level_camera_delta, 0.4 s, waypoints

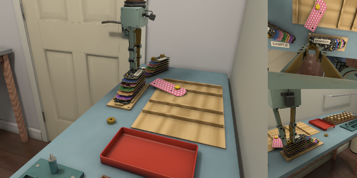R 7 272 903, 1 100 0, -37 1 -93, 27. Camera 1302, 0 41 91, 100 -1 0

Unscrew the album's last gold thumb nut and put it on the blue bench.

R500500500500423501490
